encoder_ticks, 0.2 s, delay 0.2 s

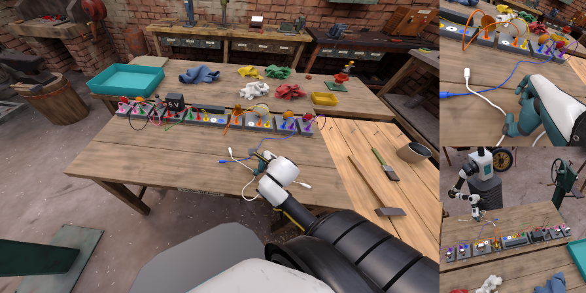R joints -23 35 139 -1 -80 82, 347 -337 830, 24 20 -95, 64 -77 0, 28, tips 16 17 106, 16 77 107, 6 43 75, -10 41 66, -21 39 59. Torso joints 297. Base. Camera 97 -35 1391, 57 -27 -77, -39 -92 3
1785,2444,3627,2035,1143,2979,28,16,17,106,16,77,107,6,43,75,-10,41,66,-21,39,59,297,0,0,2048

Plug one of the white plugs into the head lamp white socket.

1944,2386,3603,1963,1003,3020,28,16,17,106,16,77,107,6,43,75,-10,41,66,-21,40,59,297,0,0,2048
